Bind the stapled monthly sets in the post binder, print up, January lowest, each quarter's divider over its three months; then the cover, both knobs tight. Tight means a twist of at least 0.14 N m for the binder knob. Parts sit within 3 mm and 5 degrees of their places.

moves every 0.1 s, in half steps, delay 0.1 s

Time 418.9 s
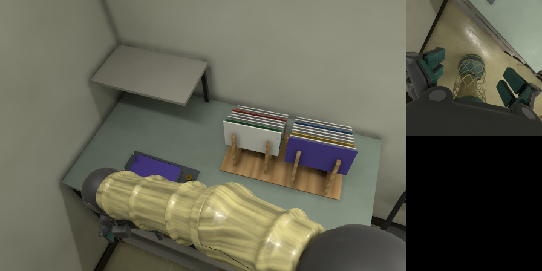C554 R439696322500600499600500500112e528582265

hold
B500500504
B500500515
B500500530
R496500501 B500500544
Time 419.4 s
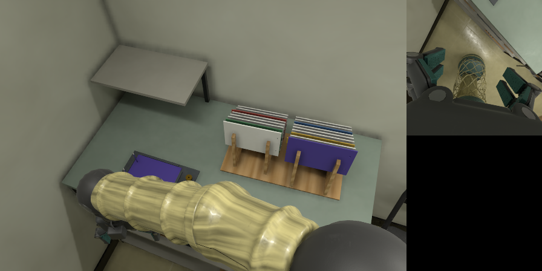C554 R433696320500600499600500504112e524582267

R494500499 B500500555
B500500564
R498500498 B500500569
B500500571
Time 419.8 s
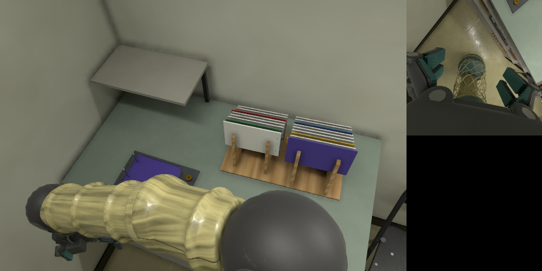C554 R403696309501600499597500526112e507582276

B500500570
B500500565
B500500557
B500500546
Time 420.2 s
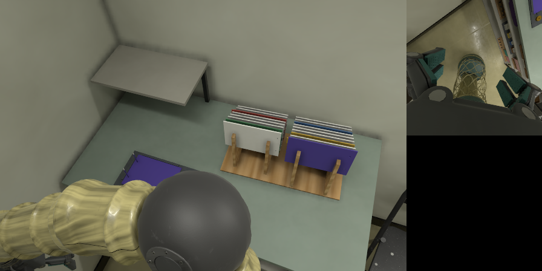C554 R380696294501600499590499543112e487582282

B500500533
R502500502 B500500519
B502500506
R504498501 B508500500
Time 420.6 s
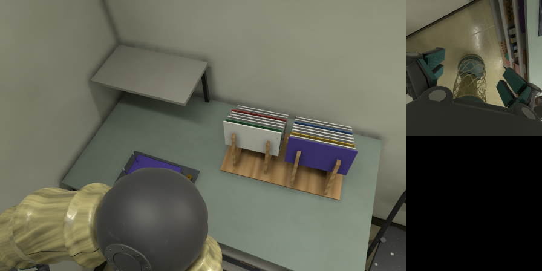C554 R374696290501600500588499548112e480582283

B518500499
B528500499
B537500499
B546500500
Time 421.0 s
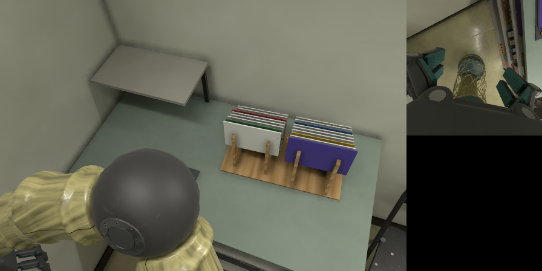C554 R368696303501600500588500548112e475582293

B553500500
R498502502 B558500500
B562500500
B564500500
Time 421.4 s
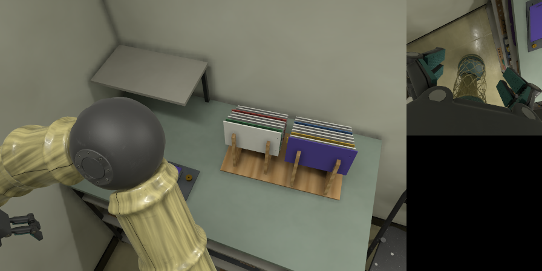C554 R355696326501600499588500548112e463582315

B565500500
B564500500
B561500500
B556500500
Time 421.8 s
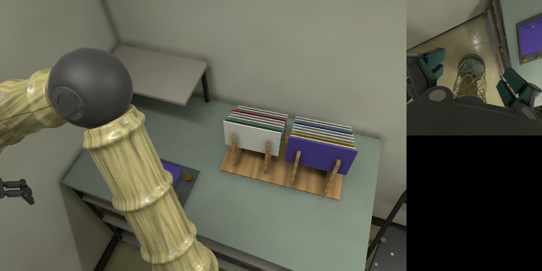C554 R344696348501600499588500548112e449582340

B551500500
B544500500
B535500500
B525500500
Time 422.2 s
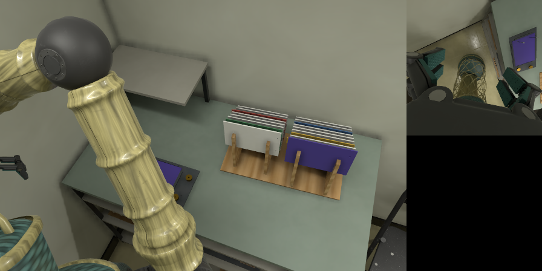C554 R333696366501600499588500548112e440582357

B516500500
B506500499
B501500494
B499500485
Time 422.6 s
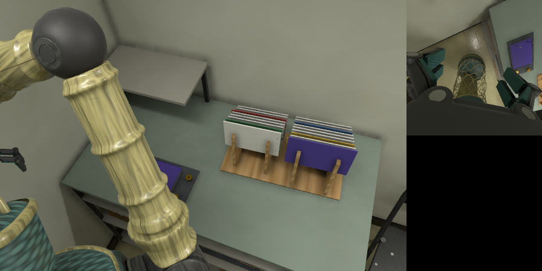C554 R333696369501600499588500547112e439582361

B499500474
R503500504 B500500464
B500500455
B500500446
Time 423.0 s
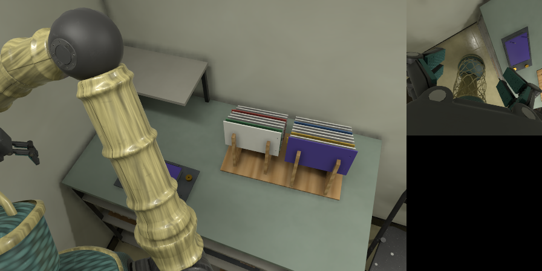C554 R345696378501600499593500538112e450582359

B500500439
B500500433
R502500500 B499500428
B500500424
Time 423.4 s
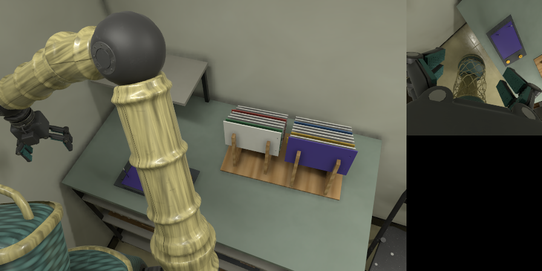C554 R375696393500600499599500515112e469582352

B500500422
B500500422
B500500422
B500500424
